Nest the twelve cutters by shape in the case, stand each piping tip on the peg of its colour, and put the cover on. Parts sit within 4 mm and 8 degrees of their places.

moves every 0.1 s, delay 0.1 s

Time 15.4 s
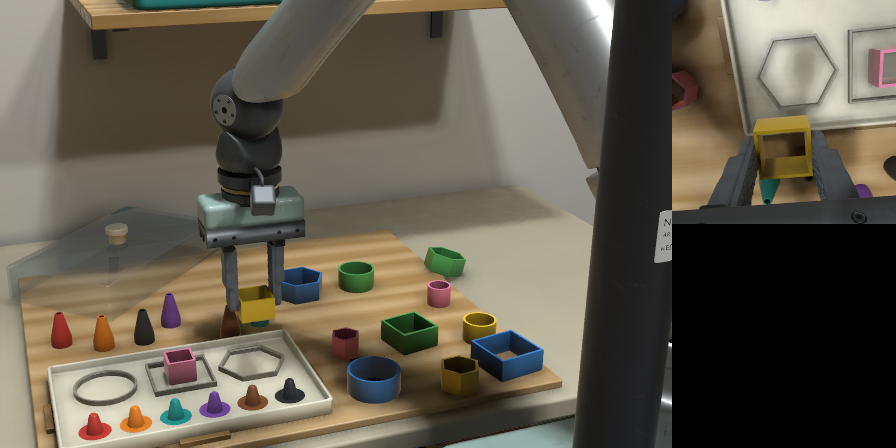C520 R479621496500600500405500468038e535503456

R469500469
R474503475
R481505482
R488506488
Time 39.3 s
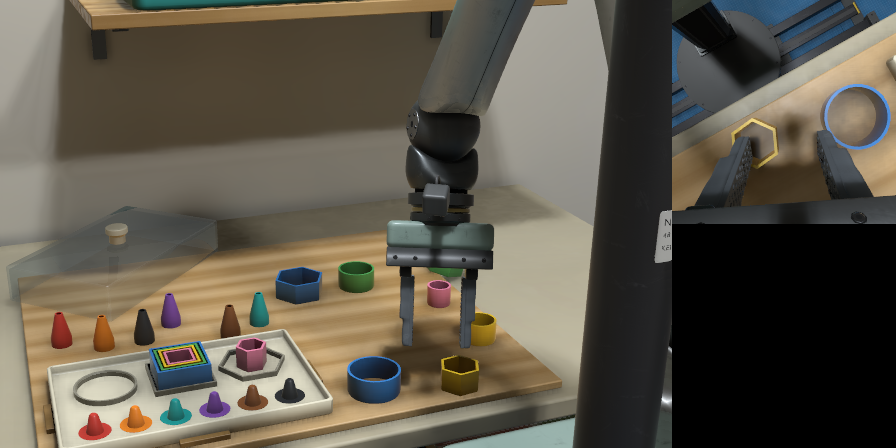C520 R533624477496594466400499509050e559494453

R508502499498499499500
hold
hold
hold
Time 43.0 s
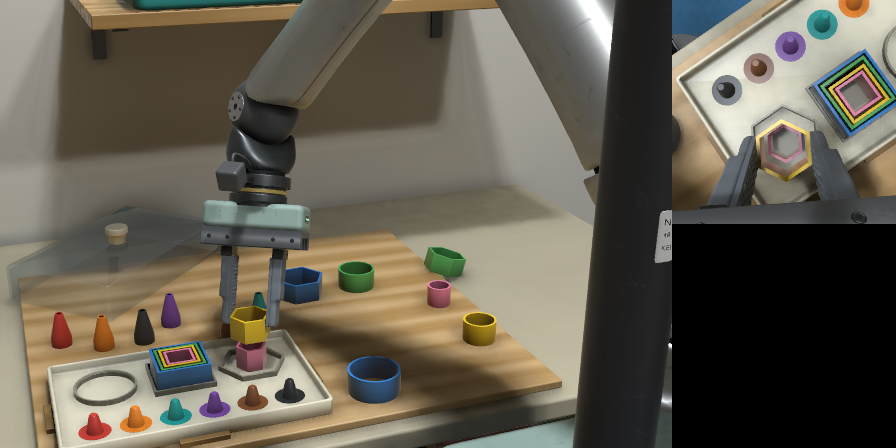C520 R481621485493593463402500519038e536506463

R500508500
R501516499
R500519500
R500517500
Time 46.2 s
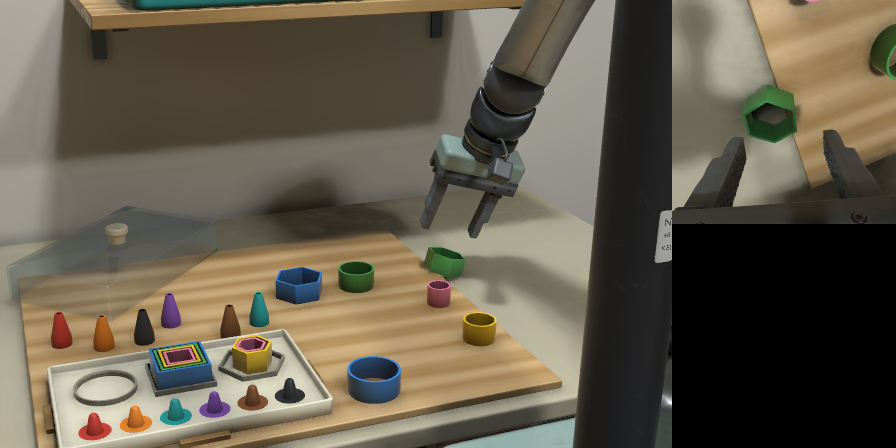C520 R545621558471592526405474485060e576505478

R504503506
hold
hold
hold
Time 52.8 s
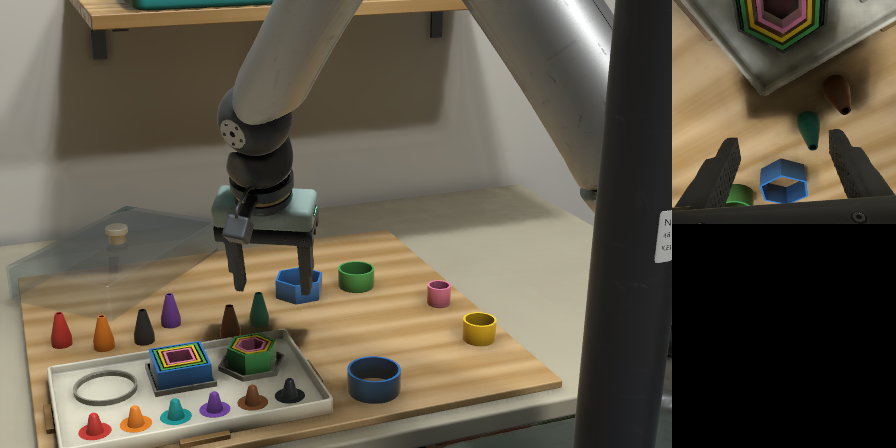C520 R487621511504595529401500515068e524504439

R511504544496499501500
R509506539496499501500
R507508533497498501500
R505508523498499501500
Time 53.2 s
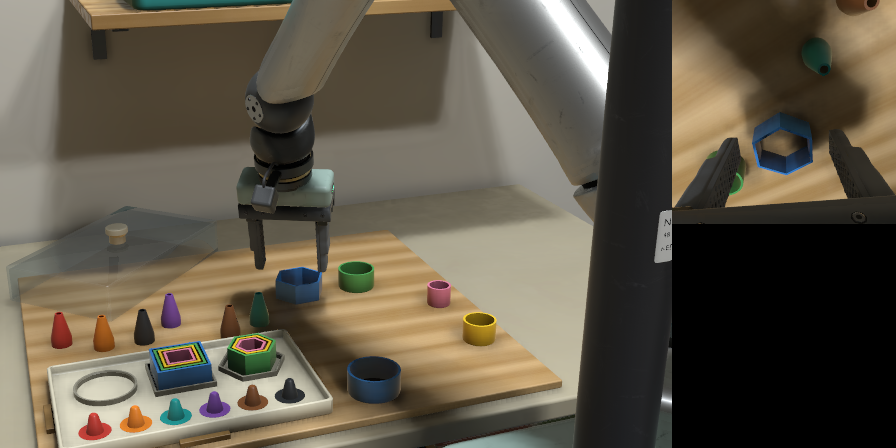C520 R491623530503597523401500513068e526509456

R503507514498499500500
R501503507
hold
hold
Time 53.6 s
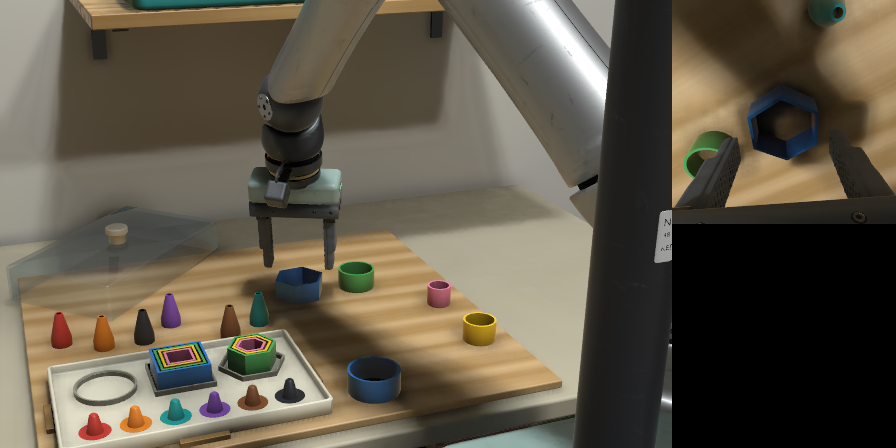C520 R493625537502598520401500511068e526512463

hold
hold
R500506500
R500513500
R500515500
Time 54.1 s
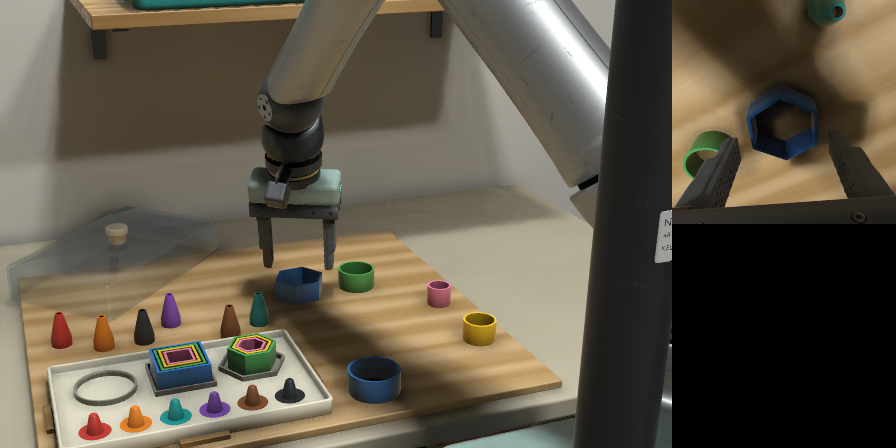C520 R493626537502598520401500511068e525513463

R500514500
R500510500
R500505500
hold
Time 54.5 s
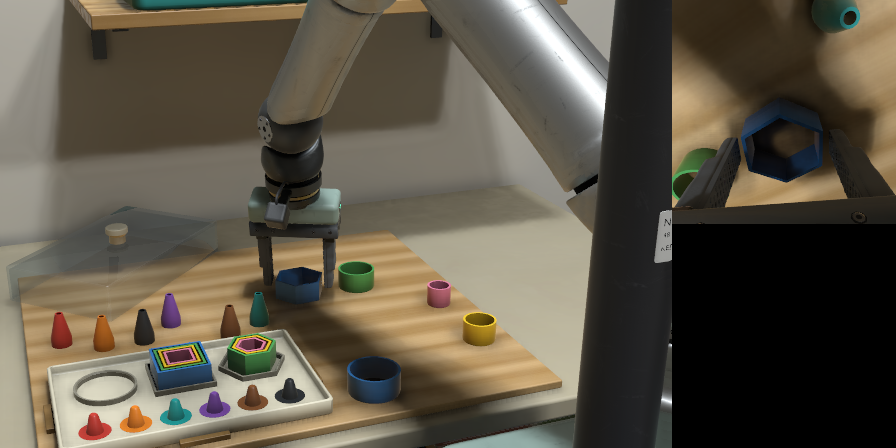C520 R493632537502598520401500511068e524515465

R500501500
R500501500500500500484
hold
hold
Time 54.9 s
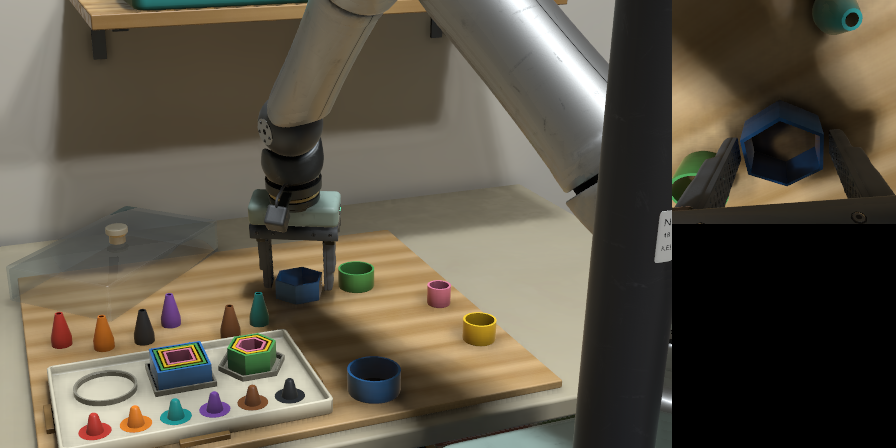C520 R493633537502598520401500511064e523516465

hold
R500498500
R500491500
R500484498
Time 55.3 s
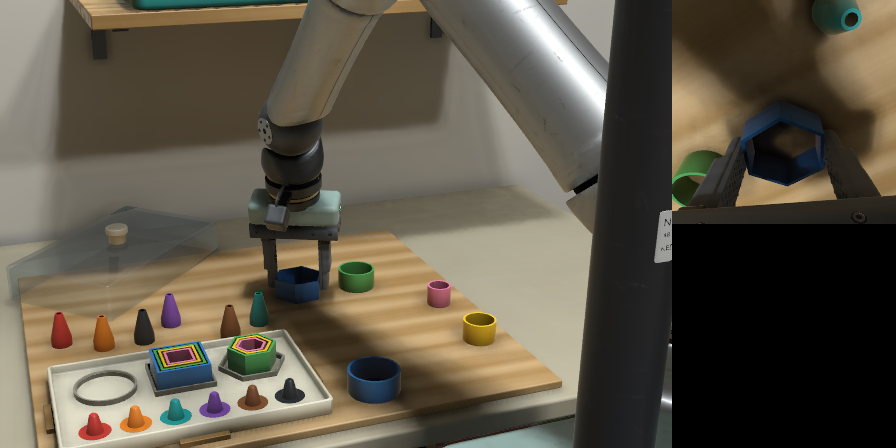C520 R493632537502598520401500511056e523515465

R498477488500501500500
R495474476500502500500
R491477463500502500500
R490484454500502500500
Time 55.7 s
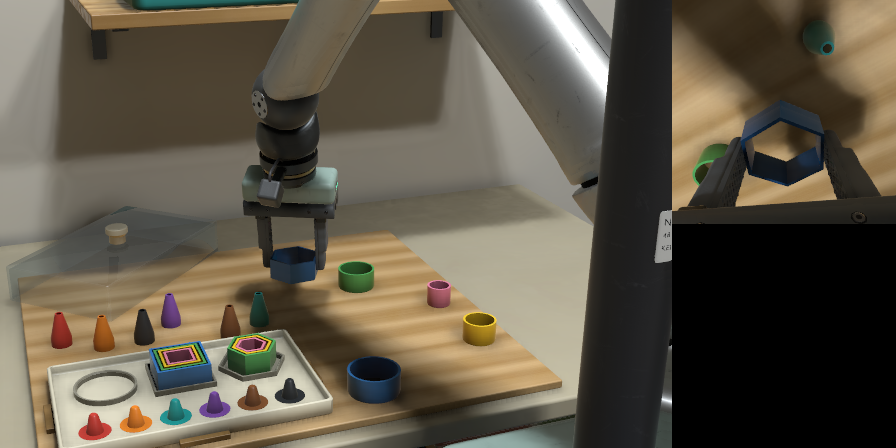C520 R491622530502598520401500513056e526510458

R489490450500502500500
R488494449500502500500
R488498449500502499500
R489501449500502499500
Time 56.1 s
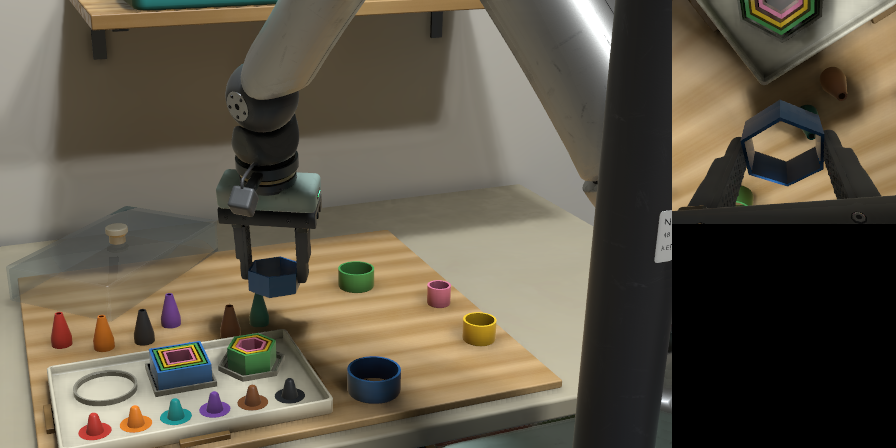C520 R486618507503598521401499516056e528502444

R490505455
R492507463499501500500
R494508474499502500500
R496507483
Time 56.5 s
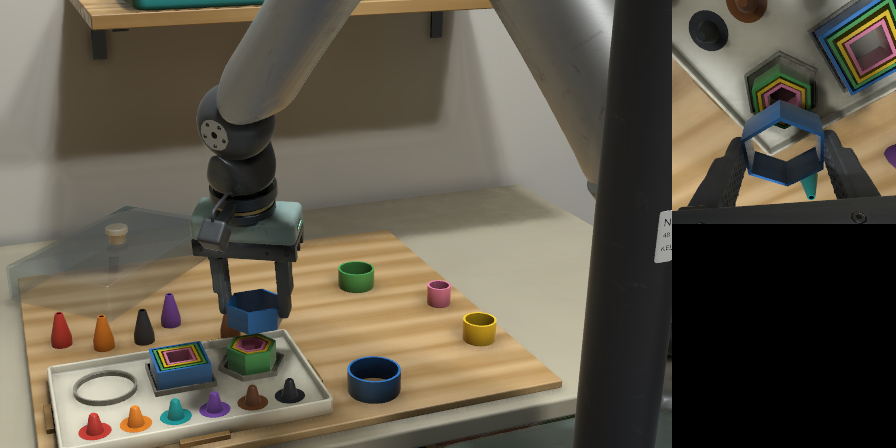C520 R482620489504598521402500518056e528500433

R499505492
hold
hold
hold
R499508500
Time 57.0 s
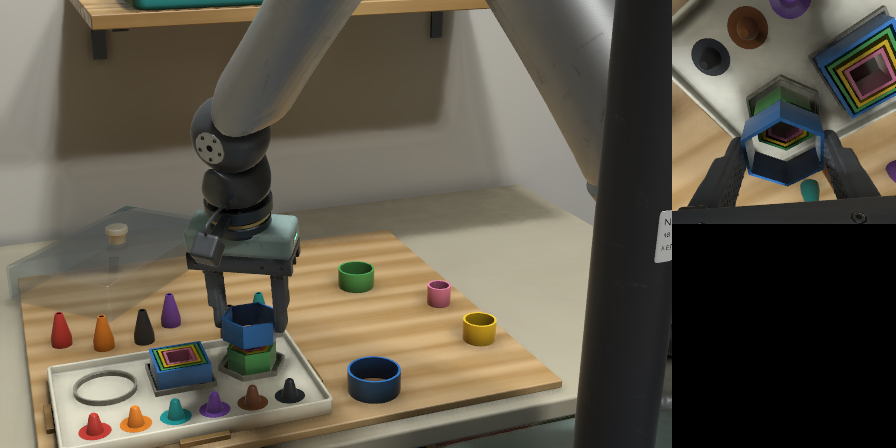C520 R482622486504598520402500519056e528500431

R499516500
R500519500
R500517500
R500512500
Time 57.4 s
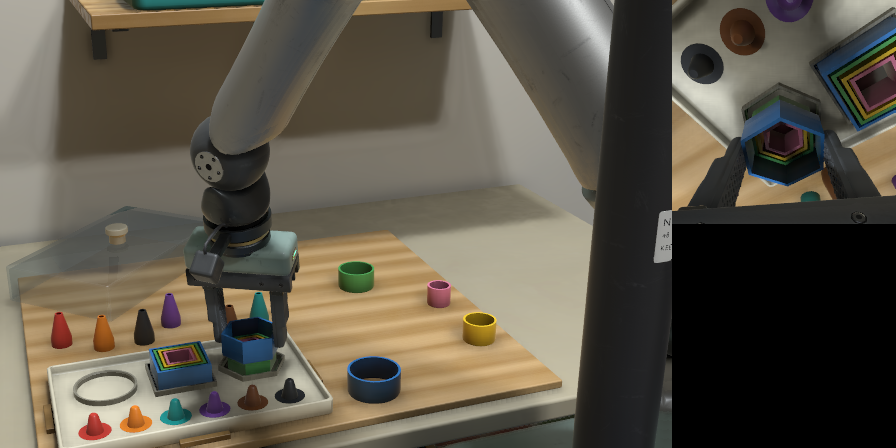C520 R481627486504598520402500519056e524503433

R500506500499500501510
R500502500500500501507
hold
R500496499
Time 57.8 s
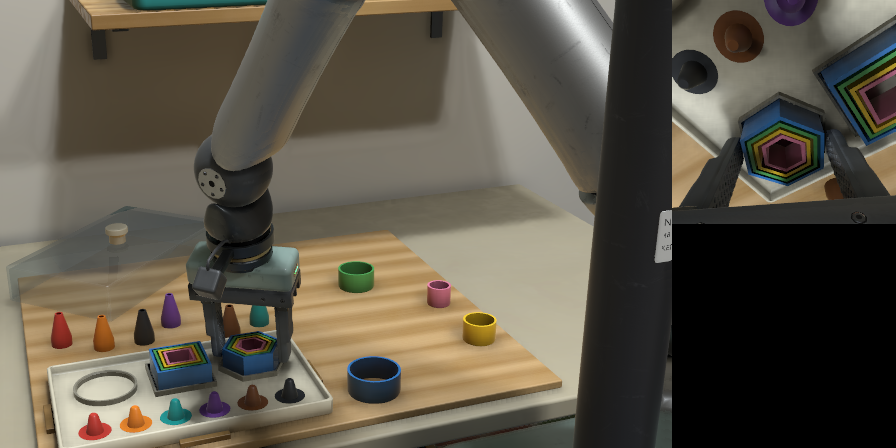C520 R481631486503598520402499519063e522504434

R501490501
R502481502499500500500
R505474504499499500492
R519475515498500500500
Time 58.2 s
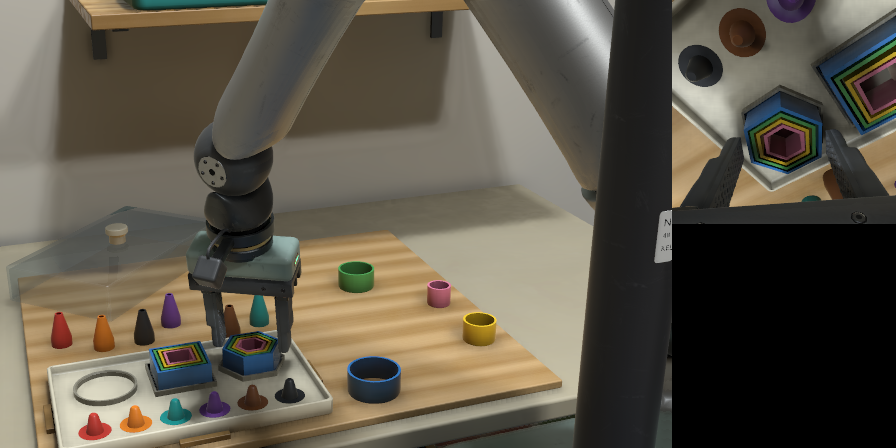C520 R482626486503598520402499519063e525502433

R533483525496500500493
R541492531495500501500
R542499533496500501493
R542503533496500500500
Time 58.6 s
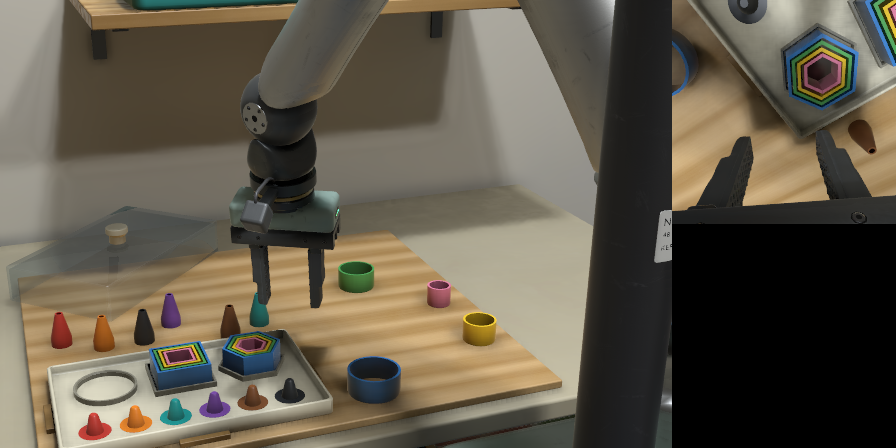C520 R494618496502599515402499518048e536497438

R541505532496500500500
R541507532496500501500
R542508533496500501500
R542509533496500500500
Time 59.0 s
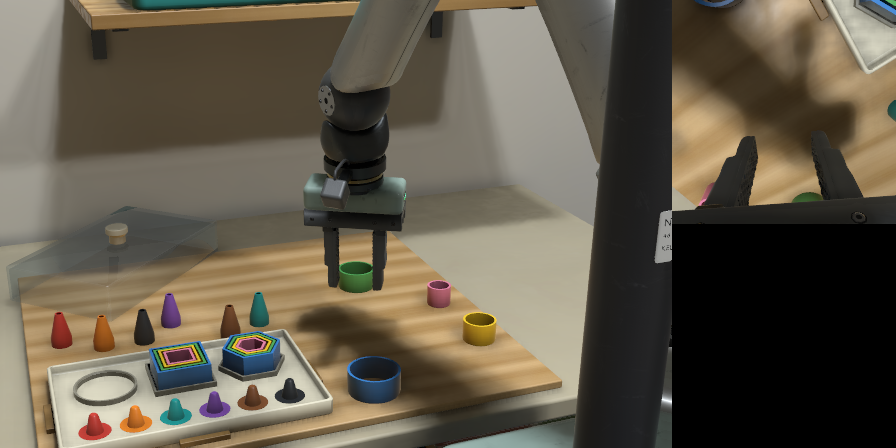C520 R513620510501600508402499518041e542497449

R540510531496500500500
R536509528497500501500
R531507524497500501500
R522505518
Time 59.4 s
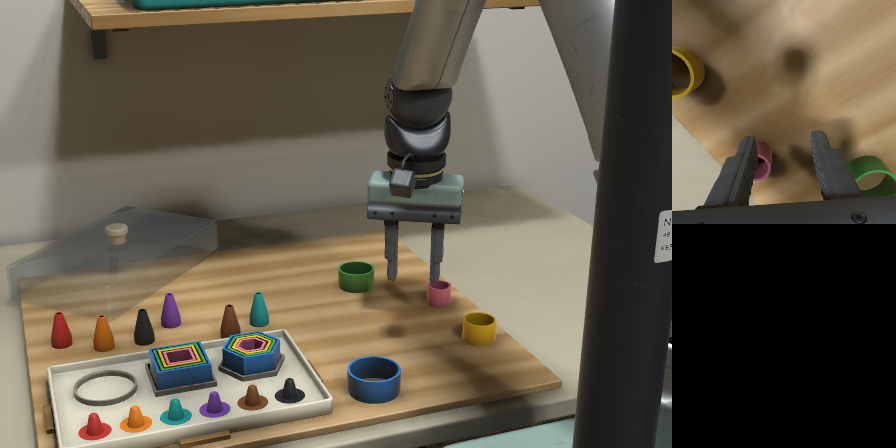C520 R531625524500600502402499518041e547501462

R514504511499500500500
R507502505
hold
hold
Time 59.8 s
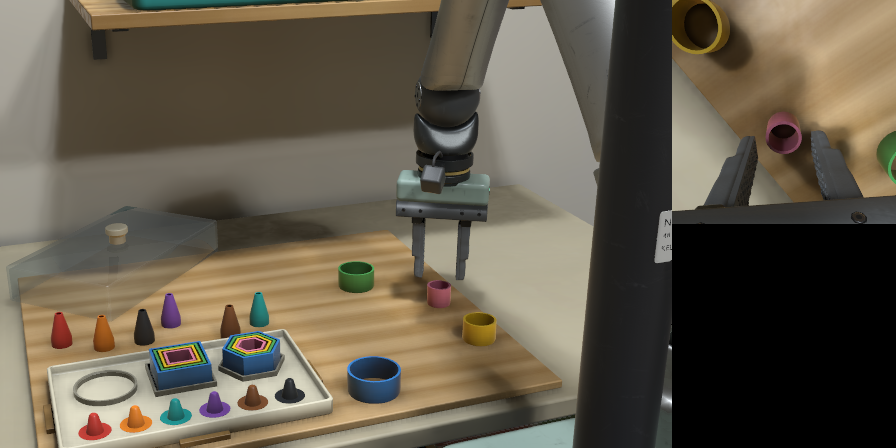C520 R538626530499600500402499518041e549503467

hold
R500506499
R499512499
R499514499
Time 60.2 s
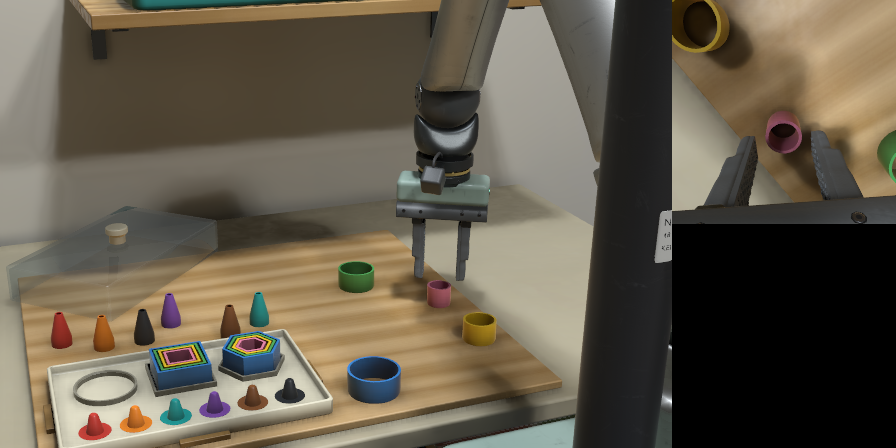C520 R538627529499600500402499518041e549503468

R500513499
R500509500
R500505500
hold
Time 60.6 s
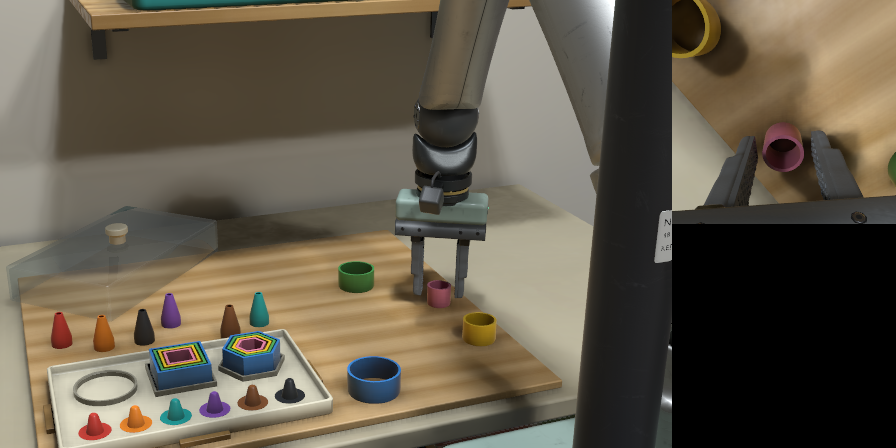C520 R538633529499600500402499518041e547506471

hold
R500500500500500500484
hold
hold
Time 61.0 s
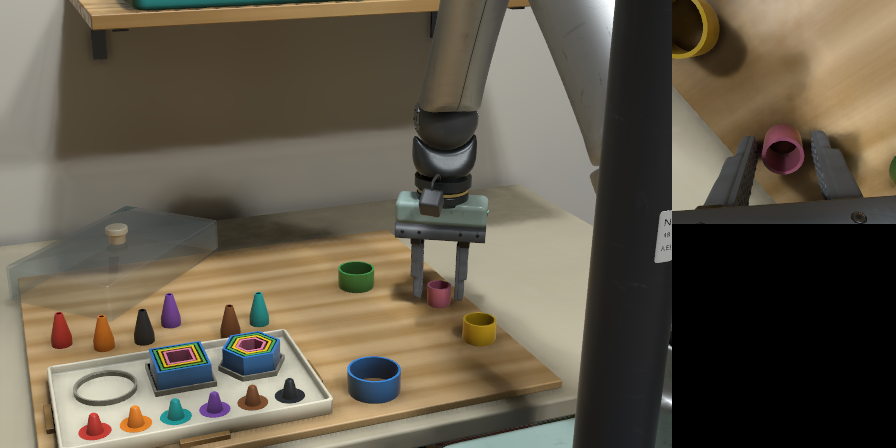C520 R538633529499600500402499518030e547506471

hold
R500499500
R497494499
R493489496
R482488489
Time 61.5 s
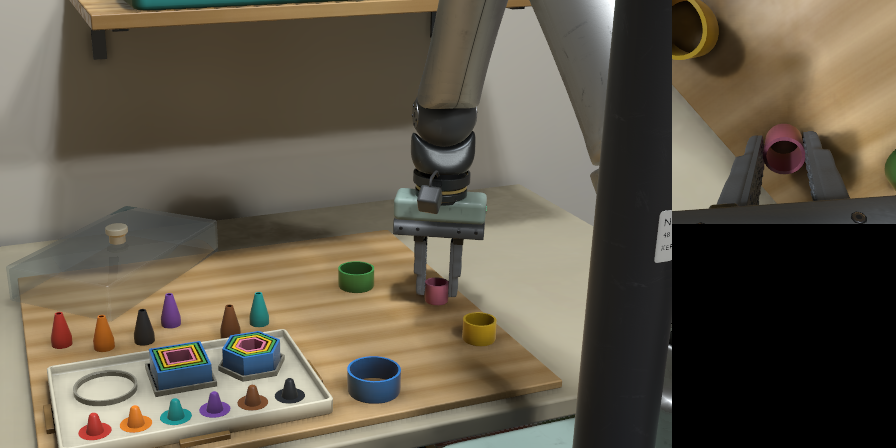C520 R537631529499600500402499518030e547505470

R471488482
R463488477
R459488475
R458490474e484496478
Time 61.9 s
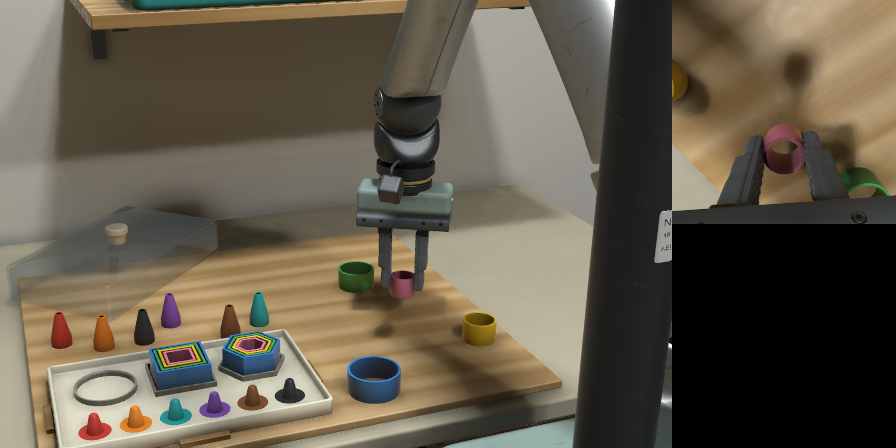C520 R523626521500600500402499518030e544502462

R457490474e485497479
R457491474
R457492474
R457492474
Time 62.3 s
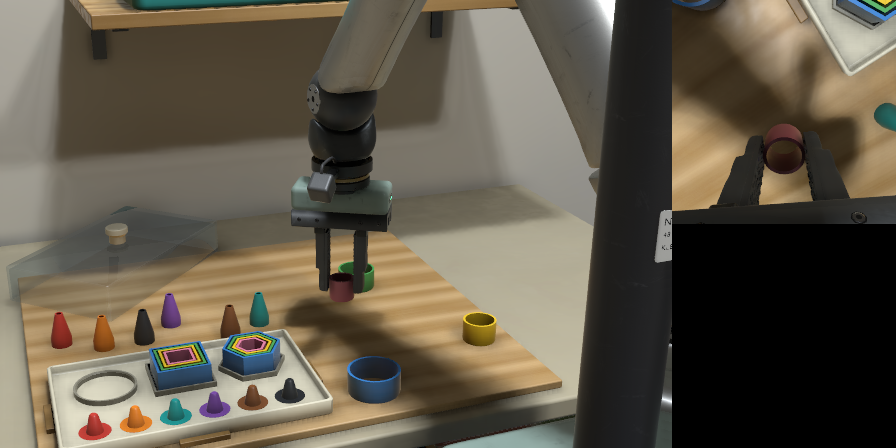C520 R504622509500600500402500518030e538500453

R457493474
R457494474
R457496474
R457497474
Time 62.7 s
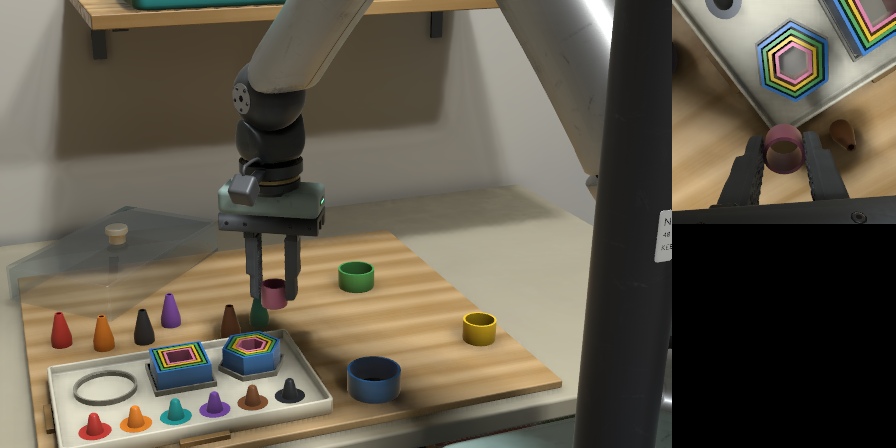C520 R485619497500600500402500518030e532501446

R456497474
R457499474
R457501474
R457505474
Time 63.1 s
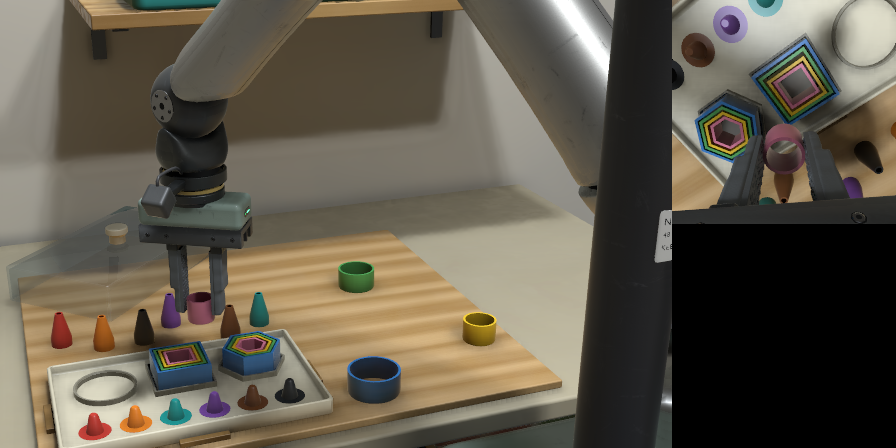C520 R465618486500600500402500518030e524505442

R458508474
R464512478
R471514483
R480514488
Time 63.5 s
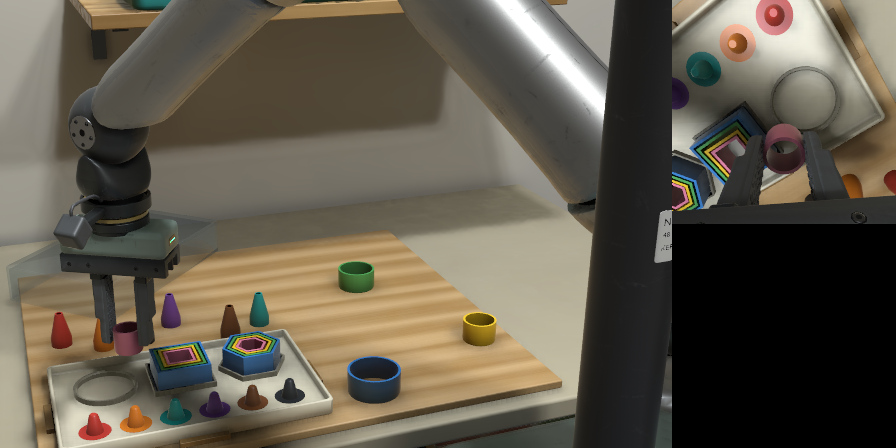C520 R448622475500600500402500518030e514511438

R489511493
R495506497
hold
hold
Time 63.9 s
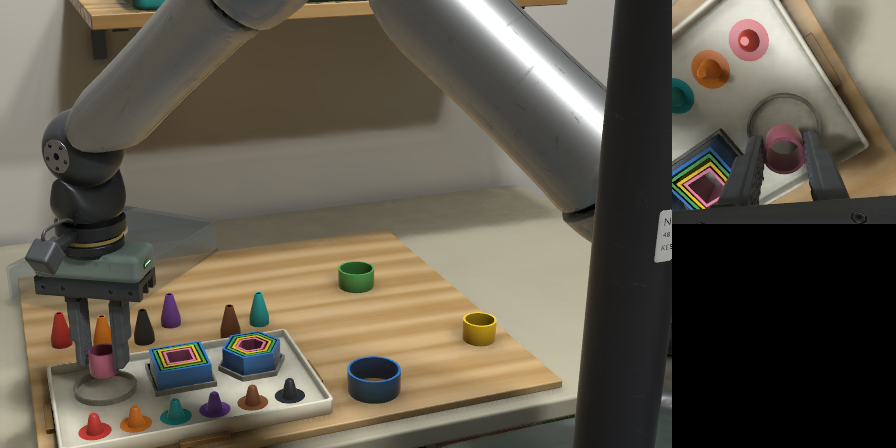C520 R443626472500600500402499518030e509516437

hold
R500504499
R500508499499500500500
R500510499
R500508500
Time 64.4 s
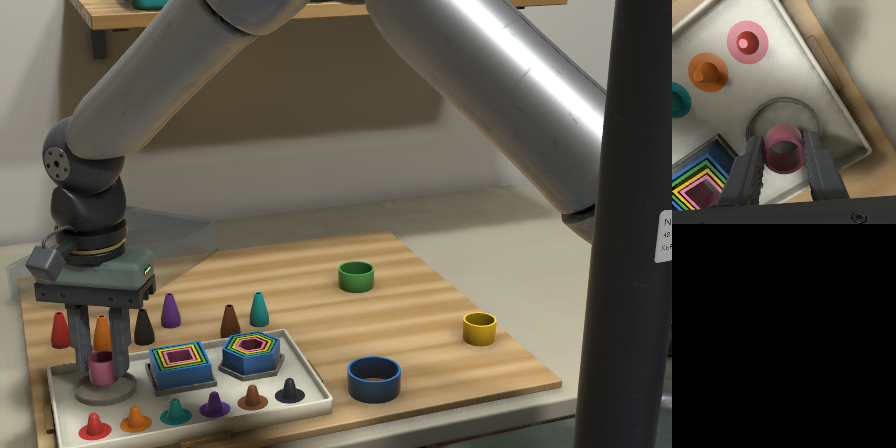C520 R443628472499600499402500518030e509516437

R500506500
R500504500500500500510
R500502500500500500506
hold
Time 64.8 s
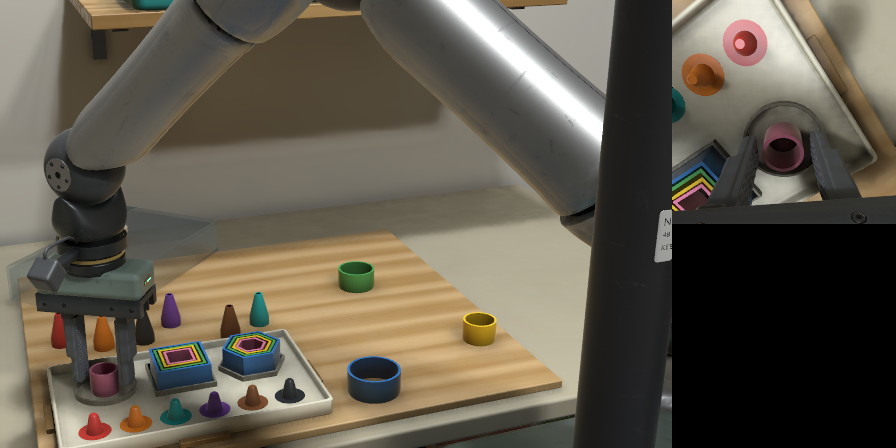C520 R443631472499600499402500518037e507518438

R500497500
R501491500
R502481501
R507473502500500500505
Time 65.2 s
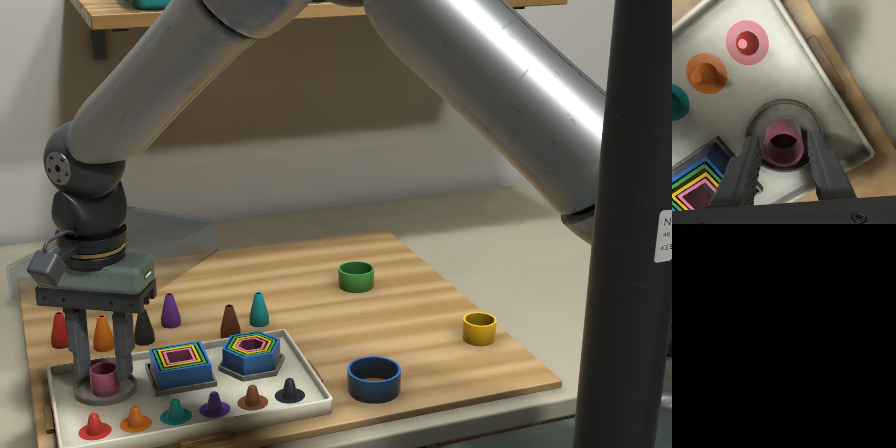C520 R444628472499600499402500518036e508517438

R524475507
R541481513500500500505
R549488516
R551494516500500500504
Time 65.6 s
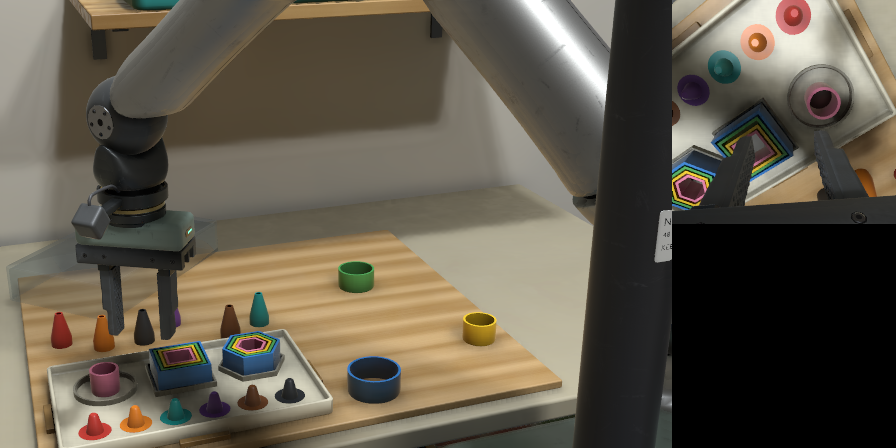C520 R457618476499600499402499518046e518508437

R551498517
R552499517e525486501
R552500516e524487501
R551502516
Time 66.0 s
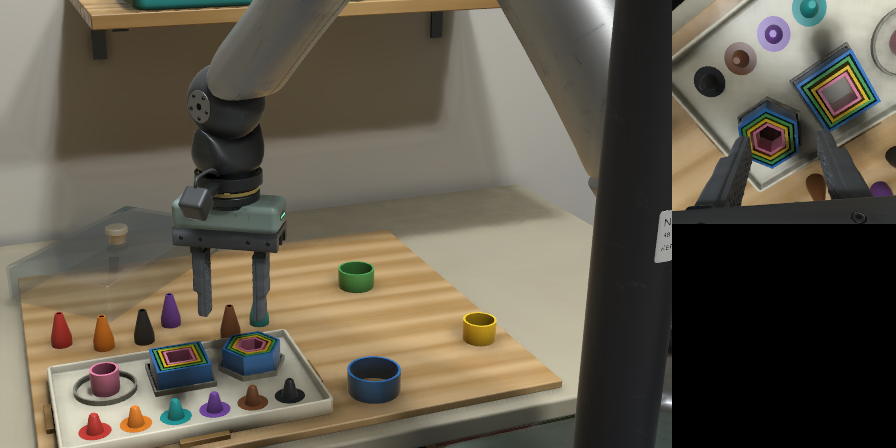C520 R480617483499600499402499518050e531500439

R551503517
R551503516
R551504516
R551505516
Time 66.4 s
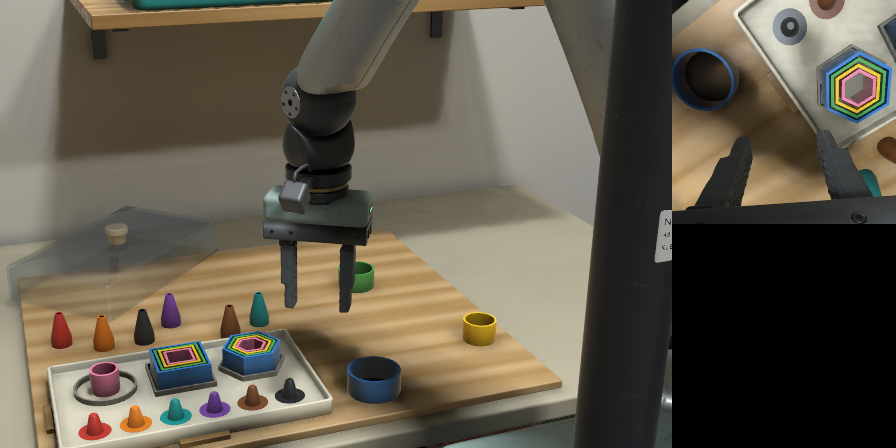C520 R503618490499600499402499518050e541495441

R551506516
R551506516501501499500
R551507516
R550508516
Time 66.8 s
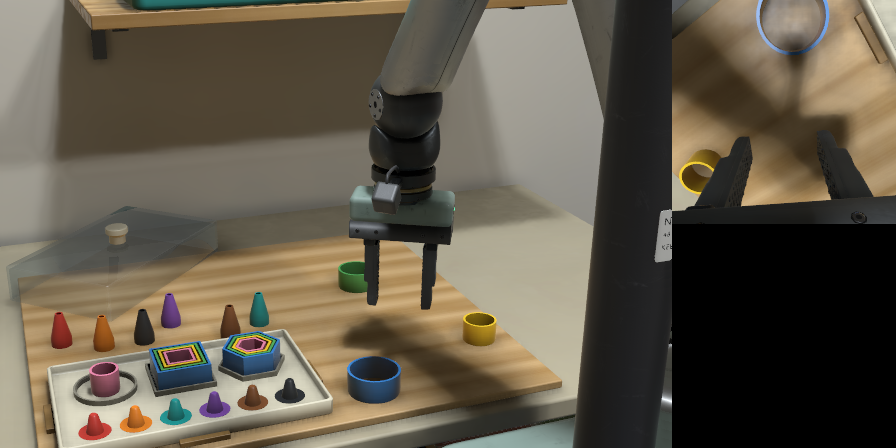C520 R525621498499600500402499519050e550493444

R545509514
R537508512
R526507508
R517506506
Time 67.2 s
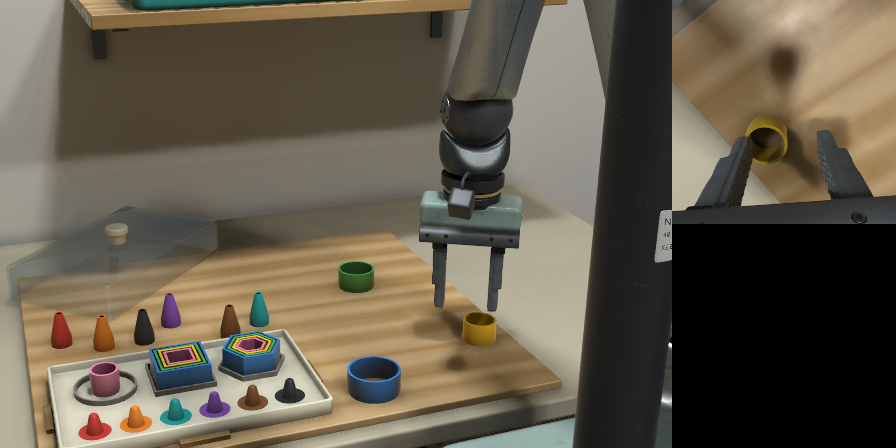C520 R544625503499600500402499519050e555493450

R508503503
hold
R500500500
hold
R500501500
R500506500
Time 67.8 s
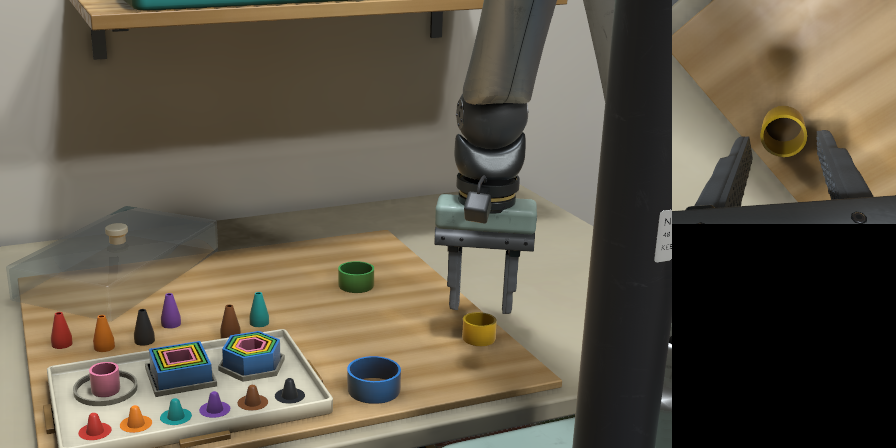C520 R547626504500600500402500519050e555494452

R500512500
R499515500
R500514499
R500509500
